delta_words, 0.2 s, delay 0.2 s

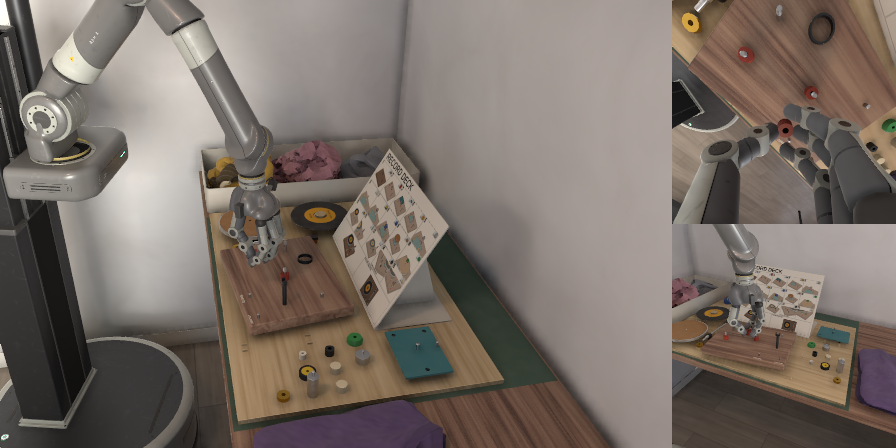R -160 822 1276, 3 100 -3, 89 -4 -45, 17, tips 0 -19 176, 30 8 177, 0 21 178, -30 5 177. Base. Camera 959, 2 50 87, 100 -3 0

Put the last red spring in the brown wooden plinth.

R right 36 up 1 away 100 ccw 1 close 15t500503499i500500500m500493498r500500500 B500500500
